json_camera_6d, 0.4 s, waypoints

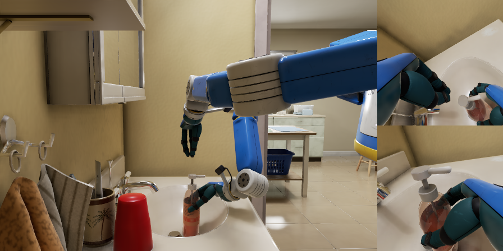R 11 252 947, -82 57 7, 1 -10 99, 64, tips 15 9 126, 20 87 127, 3 88 125. L 9 84 930, 0 99 10, 37 10 -92, 0, tips 14 -39 124, 21 -48 125, 4 -50 125. Camera 349, 0 -99 -10
{"right": {"position": [0.011, 0.252, 0.947], "rotation": [-0.574, -0.815, -0.079, 0.008, -0.102, 0.995], "gripper": 0.064, "thumb": [0.015, 0.009, 0.126], "index": [0.020, 0.087, 0.127], "middle": [0.003, 0.088, 0.125]}, "left": {"position": [0.009, 0.084, 0.930], "rotation": [0.930, -0.039, 0.366, 0.368, 0.097, -0.925], "gripper": 0.000, "thumb": [0.014, -0.039, 0.124], "index": [0.021, -0.048, 0.125], "middle": [0.004, -0.050, 0.125]}}

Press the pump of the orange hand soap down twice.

{"right": {"position": [0.010, 0.262, 0.948], "rotation": [-0.574, -0.814, -0.089, -0.002, -0.106, 0.994], "gripper": 0.049, "thumb": [0.018, 0.044, 0.120], "index": [0.021, 0.066, 0.125], "middle": [0.004, 0.072, 0.122]}, "left": {"position": [0.009, 0.084, 0.931], "rotation": [0.928, -0.040, 0.371, 0.373, 0.094, -0.923], "gripper": 0.000, "thumb": [0.015, -0.044, 0.123], "index": [0.021, -0.049, 0.125], "middle": [0.004, -0.050, 0.125]}}
